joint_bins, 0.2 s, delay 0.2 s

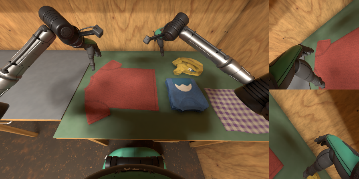R joints 77 36 -59 95 28 -72 33, 679 -146 975, 35 -22 -91, 92 25 30, 96, tips 15 -12 123, 21 106 124, 4 106 125, -13 107 122, -28 104 102. L joints 65 48 -42 112 47 -91 44, 558 199 960, 0 0 -100, -100 0 0, 96, tips 15 12 123, 21 -106 124, 4 -106 125, -13 -107 122, -28 -104 102. Torso joints 205. Base. Head 0 43. Camera 156 0 1244, 60 0 -80, 0 -100 0

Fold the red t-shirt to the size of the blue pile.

131 125 126 120 144 117 144 255 128 128 128 128 128 128 128 128 128 128 128 128 128 128 128 128 128 128 128 128 128 128 255 128 128 128 128 128 128 128 128 128 128 128 128 128 128 128 128 128 128 128 128 128
